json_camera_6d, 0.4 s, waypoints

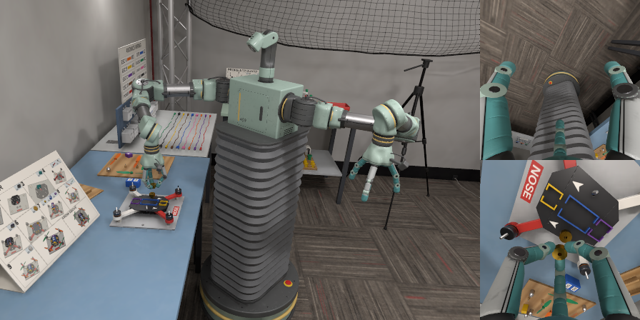R -363 102 1466, -6 91 42, -100 -5 -3, 18, tips 0 -17 146, 15 8 146, -15 9 147. L 418 86 1115, -7 91 41, -52 32 -79, 142, tips 0 82 147, 71 -41 147, -71 -41 147. Base. Camera 810, 6 -91 -41
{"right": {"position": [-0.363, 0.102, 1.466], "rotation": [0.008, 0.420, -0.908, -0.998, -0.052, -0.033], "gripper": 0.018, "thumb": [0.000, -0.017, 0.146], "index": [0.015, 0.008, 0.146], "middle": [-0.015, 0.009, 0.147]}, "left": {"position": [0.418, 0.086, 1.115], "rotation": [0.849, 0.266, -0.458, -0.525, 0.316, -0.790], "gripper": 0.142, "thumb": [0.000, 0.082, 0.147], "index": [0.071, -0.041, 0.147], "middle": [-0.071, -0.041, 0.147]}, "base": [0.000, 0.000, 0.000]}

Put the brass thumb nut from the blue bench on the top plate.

{"right": {"position": [-0.367, 0.140, 1.378], "rotation": [0.697, 0.334, -0.635, -0.715, 0.246, -0.655], "gripper": 0.003, "thumb": [0.000, -0.006, 0.140], "index": [0.000, 0.000, 0.138], "middle": [0.001, 0.000, 0.138]}, "left": {"position": [0.418, 0.086, 1.115], "rotation": [0.849, 0.265, -0.458, -0.525, 0.316, -0.790], "gripper": 0.142, "thumb": [0.000, 0.082, 0.147], "index": [0.071, -0.041, 0.147], "middle": [-0.071, -0.041, 0.147]}, "base": [0.000, 0.000, 0.000]}
